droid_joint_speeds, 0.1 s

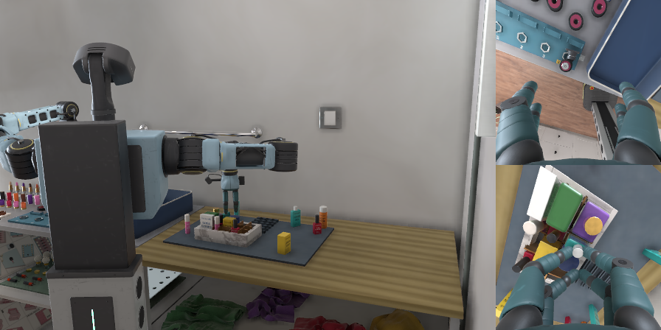R joints 70 78 -76 119 83 -86 36, 408 -325 105, 2 0 -100, 100 7 2, 9, tips 19 -13 130, 19 12 131, -19 6 128, -19 -6 128. L joints 110 53 -99 89 -78 98 -54, 508 285 254, 0 0 -100, 0 -100 0, 112, tips 19 66 131, 19 -66 131, -19 -66 131, -19 66 131. Torso joints 661. Base. Camera -1180 -402 599, 98 1 -20, 0 -100 -2

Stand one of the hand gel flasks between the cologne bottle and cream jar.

[-0.01, -0.01, -0.01, 0.00, -0.01, 0.01, 0.00, 1.00, 0.000, 0.000, 0.000, 0.000, 0.000, 0.000, 0.000, 0.000, 0.000, 0.000, 0.000, 0.000, 0.00, -0.01, 0.00, -0.01, 0.00, 0.00, 0.00, 0.00, 0.000, 0.000, 0.000, 0.000, 0.000, 0.000, 0.000, 0.000, 0.000, 0.000, 0.000, 0.000, 0.000, 0.000, 0.000, 0.00]
